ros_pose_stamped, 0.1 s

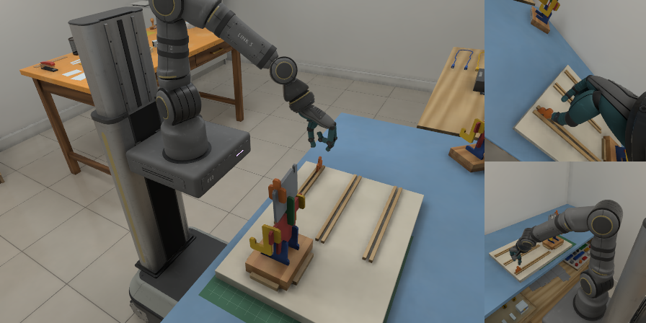R 447 95 103, 0 0 -100, 100 0 0, 16, tips 13 19 105, 13 59 105, 6 37 62. Base. Camera 707 -646 586, -47 68 -56, 84 54 -5
pose: {position: {x: 0.4468, y: 0.0955, z: 0.1032}, orientation: {x: -0.708, y: -0.706, z: -0.001, w: 0.001}}
gripper: {position: 0.0158}
thumb: {thumb_x: 0.0128, thumb_y: 0.0194, thumb_z: 0.1047}
index: {index_x: 0.0129, index_y: 0.0592, index_z: 0.1053}
middle: {middle_x: 0.0057, middle_y: 0.0365, middle_z: 0.0621}
base: {forward: 0.0000, left: 0.0000, turn_left: 0.000}

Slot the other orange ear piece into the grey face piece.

pose: {position: {x: 0.4469, y: 0.0953, z: 0.0990}, orientation: {x: -0.708, y: -0.706, z: -0.001, w: 0.001}}
gripper: {position: 0.0136}
thumb: {thumb_x: 0.0127, thumb_y: 0.0224, thumb_z: 0.1047}
index: {index_x: 0.0128, index_y: 0.0566, index_z: 0.1052}
middle: {middle_x: 0.0057, middle_y: 0.0365, middle_z: 0.0618}
base: {forward: 0.0001, left: -0.0001, turn_left: 0.000}
